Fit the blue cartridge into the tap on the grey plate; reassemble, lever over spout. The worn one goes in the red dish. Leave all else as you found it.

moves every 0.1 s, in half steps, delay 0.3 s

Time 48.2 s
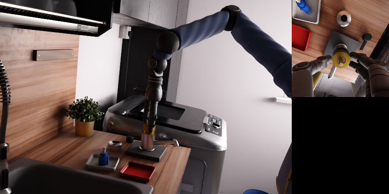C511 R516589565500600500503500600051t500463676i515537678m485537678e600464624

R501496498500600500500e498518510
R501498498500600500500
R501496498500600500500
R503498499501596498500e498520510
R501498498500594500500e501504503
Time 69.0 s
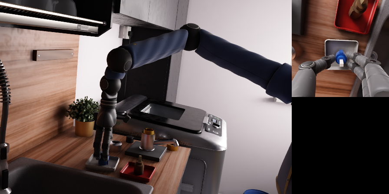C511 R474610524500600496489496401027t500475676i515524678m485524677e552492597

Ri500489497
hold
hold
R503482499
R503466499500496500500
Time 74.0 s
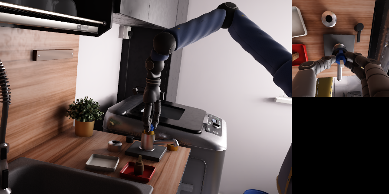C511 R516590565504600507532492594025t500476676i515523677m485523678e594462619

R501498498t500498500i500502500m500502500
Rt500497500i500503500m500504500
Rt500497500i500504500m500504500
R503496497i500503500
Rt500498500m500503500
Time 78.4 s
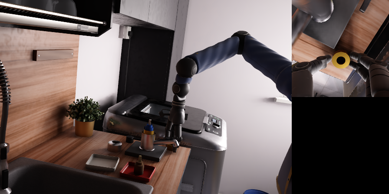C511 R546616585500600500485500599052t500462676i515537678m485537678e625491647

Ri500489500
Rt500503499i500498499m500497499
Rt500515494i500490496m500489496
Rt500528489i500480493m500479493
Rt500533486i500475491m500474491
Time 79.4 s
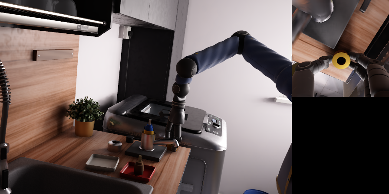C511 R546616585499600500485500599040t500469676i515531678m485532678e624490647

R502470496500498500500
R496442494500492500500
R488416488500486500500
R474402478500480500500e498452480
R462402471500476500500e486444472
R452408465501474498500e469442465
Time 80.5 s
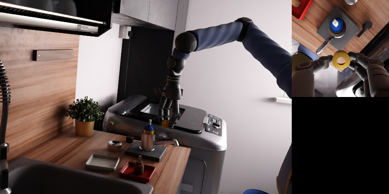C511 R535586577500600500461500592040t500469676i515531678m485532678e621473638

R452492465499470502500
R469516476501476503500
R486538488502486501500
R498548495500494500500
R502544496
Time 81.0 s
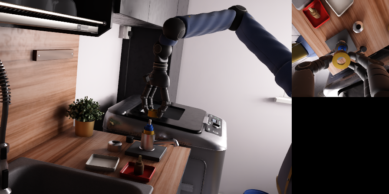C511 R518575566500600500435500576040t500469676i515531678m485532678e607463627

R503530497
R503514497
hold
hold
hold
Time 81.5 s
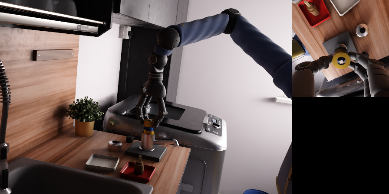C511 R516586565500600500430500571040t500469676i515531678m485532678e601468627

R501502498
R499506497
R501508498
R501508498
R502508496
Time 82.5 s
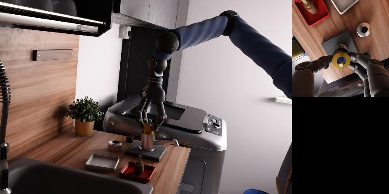C511 R516590565500600500430500571040t500469676i515531677m485532678e600469627

R502498496500504500500
R500498496498518499500
R500498496498540499500
R500498496498566499500
R500498496500588500500e495516507
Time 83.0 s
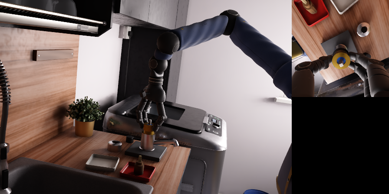C511 R516590565499600500431499572040t500469676i515531677m485532678e600469627

R497498497500598500500
R497498497498598499500e496518509
R499498497498598499500
R499498497498598499500e496518509
R498498499498598499500
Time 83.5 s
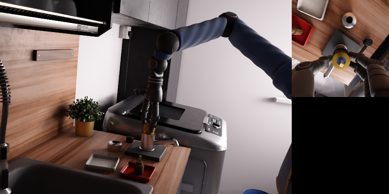C511 R516590565499600501486499599040t500469676i515531677m485532678e599472628

R498498499498598499500e499518508
R498498499500598500500
R500498500499598502500
R500498500499598502500e504520512
R500498500500598500500
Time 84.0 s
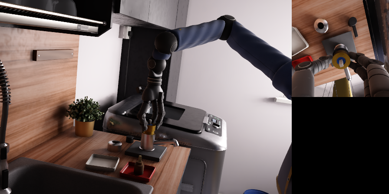C511 R515590565500600501569499572040t500469676i515531677m485532678e597475630

R500498500500598500500e501516509
R500498500499596502500
R503498499499596502500e504516510
R503498499499598502500
R503498499500598500500
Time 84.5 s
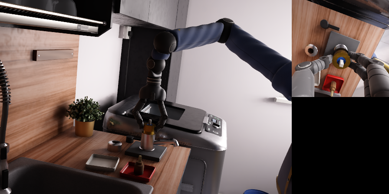C511 R515590566501600501600499491040t500469676i515531677m485532678e597479631

R503498499500598500500e502518510
R503498499500596500500
R503498497500594500500e503512508
R503498497500594500500e507488499
R503498497500592500500e507482494
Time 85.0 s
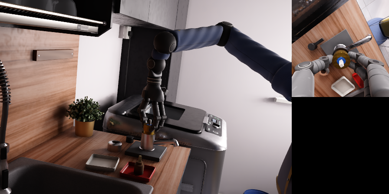C511 R516590566501600500555499416040t500469676i515531677m485532678e597483633

R503498497500594500500
R503498497500596500500e501514507
R503498497500596500500
R502498494500598500500e500514506
R502498494500598500500
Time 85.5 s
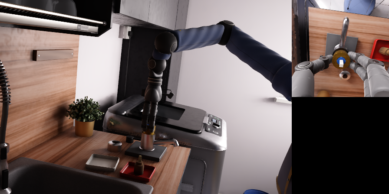C511 R516590566501600499472499404040t500469676i515531677m485532678e598482633

R502498494500596500500e499506502
R502498494500594500500e503482493
R502498494501590498500t500525491i500480494m500478493e503480493
R500498496500572500500t500509498i500493499m500492499e503482493
R502498496500546500500t500499500i500501500m500501500e504476491
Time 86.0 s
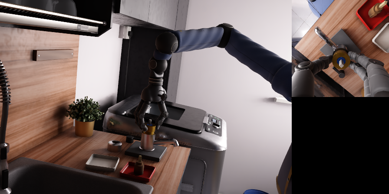C511 R517590566500600499408499462040t500469676i515531677m485532678e598484634

R502498496500508500500t500498500i500502500m500502500
R501500498500474500500t500497500i500503500m500503500e503494499
R500500500500440500500t500497500i500504500m500503500
R502496501500416500500t500495500i500505500m500504500e503492497
R503496499500404500500
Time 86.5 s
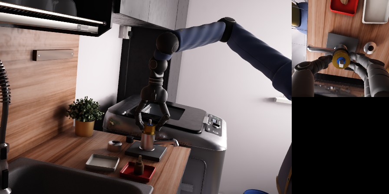C511 R516590565499600500401499512044t500466676i515533678m485534678e599477631

R501496498500402500500e502488494
R498496499502402501500
R499496497502404501500e500488494
R501498498500404500500
R501498498500406500500
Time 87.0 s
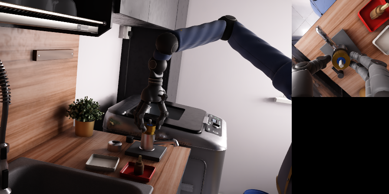C511 R516590566500600499418500442054t500461676i515538678m485538678e599474630

R501496498499408502500
R499496497501410503500
R499496497502406501500
R500496496502404501500e495488491
R500496496500404500500
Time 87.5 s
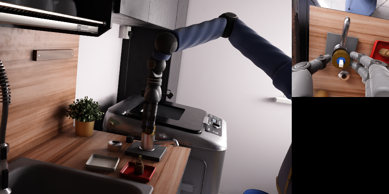C511 R516590566501600499492499400055t500461676i515538678m485538678e599472629

R502496496500404500500e499486491
R502498496502402501500
R500498496501402503500e499488491
R500496496499402502500
R502496496500402500500e501486492
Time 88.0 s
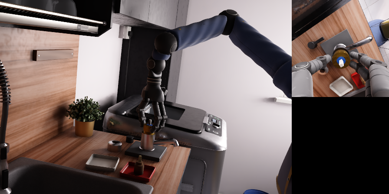C511 R515590566501600500572499431055t500461676i515538678m485538678e599468626

R503498497502404501500
R502496494502404501500e502484490
R502496494500402500500
R502496496500402500500e503486493
R503498497499404502500
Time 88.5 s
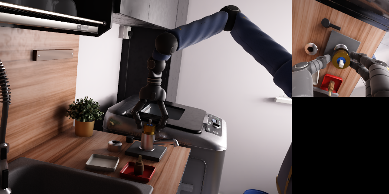C511 R515590566500600501599499513055t500461676i515538678m485538678e599464623

R503496497499404502500e504484491
R503496497502402501500
R502496496502404501500
R502498494500404500500e503488493
R503496497500402500500
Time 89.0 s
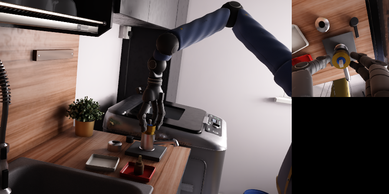C511 R516590565500600500551500586055t500461676i515538678m485538678e600459620

R504496500499402502500e505484489
R503496499499404502500t500502500i500497500m500497500
R503496497500426500500t500511500i500489500m500488500e500506504
R503496497502450501500i500489500e497526518
R501498498502474501500t500507500i500494500m500494500
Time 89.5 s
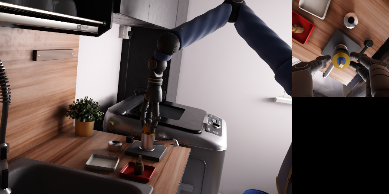C511 R516590565500600500464500593055t500461676i515538678m485538678e601454617

Rt500504498i500496498m500496498
Rt500518493i500487495m500487495
Rt500530487i500478492m500477491
R502498496500502500500t500531487i500477492m500475491
R502496496500514500500t500532487i500474492m500473491e499526519
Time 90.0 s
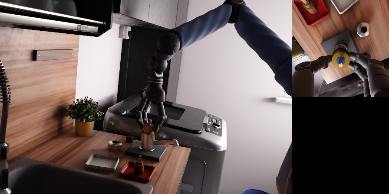C511 R516590565499600500430499571043t500466677i515532678m485532679e601455618

R502496496500532500500
R499496497498558499500
R500496496500582500500
R500496496500596500500e496520514
R500496496500600500500
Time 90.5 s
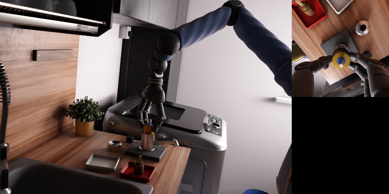C511 R516590565499600500438500579040t500469675i515531677m485531677e601458620

R499496497498598499500
R499496497498596499500e497522512
R499496497500598500500
R499496497500598500500e495520511
R501496498498598499500
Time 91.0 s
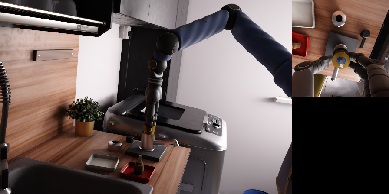C511 R516590565500600501517499599040t500469675i515531677m485531677e600463623

R501496498498598499500e499520513
R501496498500598500500
R501496498500596500500e499520513
R501496498499598502500
R501496498500598500500e501520513
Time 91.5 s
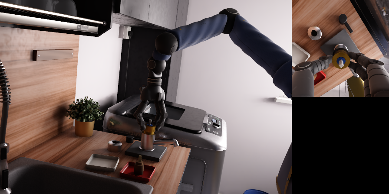C511 R515590566501600500588499548040t500469675i515531677m485531677e599467625

R501496498500598500500
R501496498500598500500e502518512
R503496499500596500500
R503496497500596500500e502518512
R502496496500598500500
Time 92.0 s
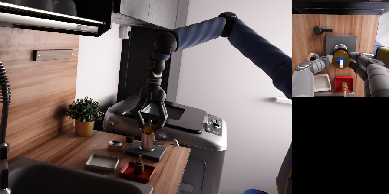C511 R515590566501600500592499461040t500469675i515531677m485531677e598472628

R502496496500598500500e504518512
R503496497500598500500
R502496496500596500500e502518510
R502496496500598500500
R502496496500598500500e502516510
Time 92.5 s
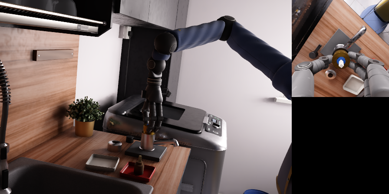C511 R516590566501600500527499404040t500469675i515531677m485531677e598476630

R502496496500598500500
R502496496500596500500e502516510
R502496496500598500500
R502496496500598500500e501514507
R502496496500596500500
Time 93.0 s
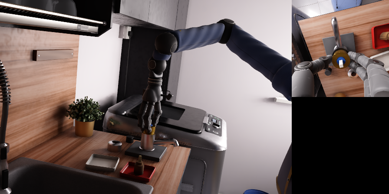C511 R516591566500600499442500419040t500468675i515530677m485531677e598480632

R502496494500592500500t500525491i500481494m500480494e500510504
R502496496500574500500t500509498i500493499m500493499e503492499
R502496496500546500500t500499500i500501500m500501500e503478493
R502496496500510500500t500498500i500502500m500502500
R501498498500476500500t500497500i500503500m500503500e503492497
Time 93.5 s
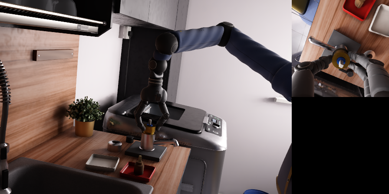C511 R516591566500600499400500494040t500468675i515531677m485531677e598483634

R503498499500440500500t500497500i500503500m500503500
R503498499500414500500i500503500e503492497
R501496498500404500500
R500496500502402501500t500498500i500502500m500502500e502490496
R500498500501402503500i500502500m500502500
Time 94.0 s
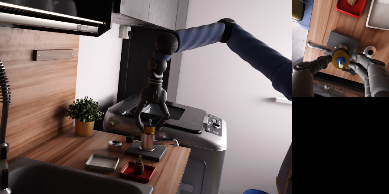C511 R516591566500600499400500492047t500464676i515534678m485534678e599478632

R501498498500404500500t500498501e503488497
R501498498500404500500
R499496497502402501500i500501500m500501500e500486494
R499496497502402501500
R500496496502404501500
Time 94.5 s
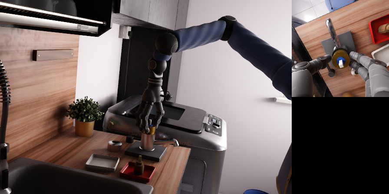C511 R516591566500600499444499417053t500462676i515537678m485537678e599475630

R500498496500406500500
R501496498500406500500
R501496498499406502500
R500496496499404502500e500492496
R500498496502404501500
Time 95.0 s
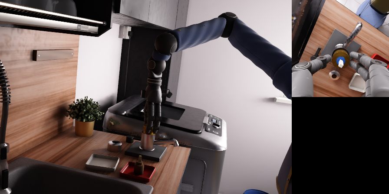C511 R516591566501600500529500404054t500461677i515538678m485538678e599472628

R500496496502402501500e498486490
R502498494502402501500
R502496494500404500500e503486493
R502498496500404500500
R502496496499402502500e503486493
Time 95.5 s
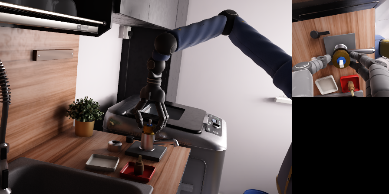C511 R515591566501600500593499462054t500461677i515538678m485538678e598469626

R502498496499402502500
R503496497501402503500
R502496496502404501500e502486490
R502496496502404501500
R502496494500402500500e502484490
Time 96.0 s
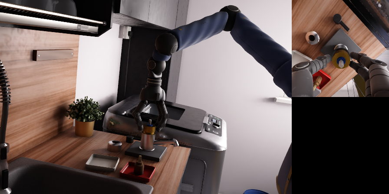C511 R515591565500600500587500549054t500461677i515538678m485538678e599464624

R503498497500402500500
R503496497500404500500
R505498498500404500500e506486492
R503498497499402502500
R503496497501406503500t500504500i500496500m500496500
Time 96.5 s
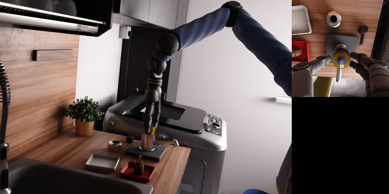C511 R516591565500600500515500599054t500461677i515538678m485538678e599459620

R503496499502428501500t500512500i500489500m500488500e500506506
R503496499500452500500t500512500i500489500e498522516
R503498499500476500500t500502499i500499500m500499500
Rt500513495i500491497m500491497
Rt500526489i500482493m500481493
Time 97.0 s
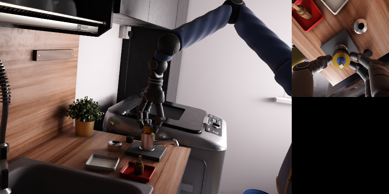C511 R516590565499600500438499578047t500465677i515534678m485534678e601456619

R502498496t500533486i500476492m500475492
R502496496500504500500m500476492e496514509
R501496498500516500500t500533487i500474492m500474492e497528518
R501496498498534499500
R501496498498560499500
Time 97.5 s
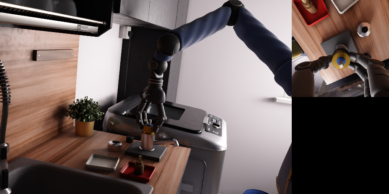C511 R516591565499600500430499571040t500469676i515531677m485531677e601458620

R499496497500584500500
R500496496501596498500e494518510
R500498496498598499500
R499498497498598499500e495520511
R501496498500598500500
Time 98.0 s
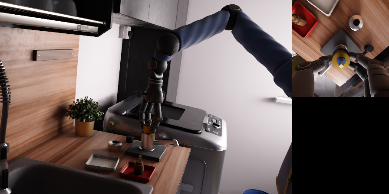C511 R516591565499600500465499594040t500469676i515531677m485531677e600463624

R501498498500596500500
R501498498498598499500e499522513
R501496498498598499500
R501496498500598500500e498520510
R501498498500598500500
